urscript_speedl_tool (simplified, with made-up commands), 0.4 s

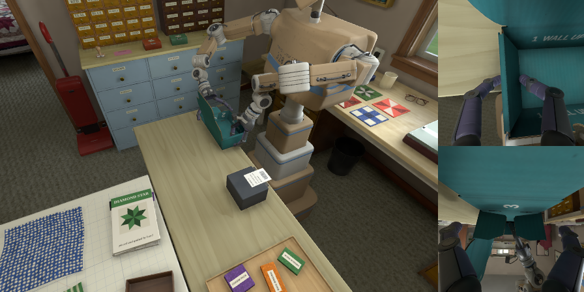R -15 746 988, 36 53 -77, 91 -1 42, 126, tips 0 -91 135, 0 91 136. L 71 757 808, -45 88 -13, -39 -6 92, 27, tips 0 23 146, 0 -21 147. Base. Camera 781, 0 70 71, 100 0 0

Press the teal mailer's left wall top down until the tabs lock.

right: speedl(in_tool([-0.003, -0.001, 0.003, 0.00, 0.00, 0.00]), a=5)
right: rq_move(0)
right: set_thumb([0.000, 0.000, 0.000])
right: set_index([0.000, 0.000, 0.000])
left: speedl(in_tool([-0.001, -0.005, -0.001, 0.00, 0.00, 0.00]), a=5)
left: rq_move(232)
left: set_thumb([0.000, -0.006, 0.001])
left: set_index([0.000, 0.009, -0.004])
set_base([0.000, 0.000, 0.000])
